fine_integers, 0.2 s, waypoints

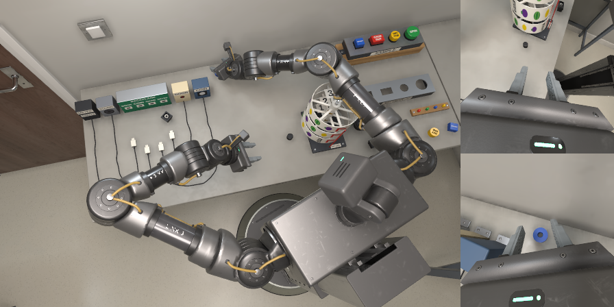R 778 -45 64, 70 13 -71, 18 -98 0, 53. L 352 59 207, -12 -70 -71, -99 17 0, 39. Base. Camera 120 289 1269, 24 -14 -96, -51 -86 0
77798,-4510,6415,-28287,-2555,-11760,5319,35248,5904,20715,15899,-18783,6542,3908,0,0,0

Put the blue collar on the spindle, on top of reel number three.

77668,-4562,3133,-28286,-2548,-11755,5319,35192,5911,20717,15890,-18793,6604,3908,68,0,2
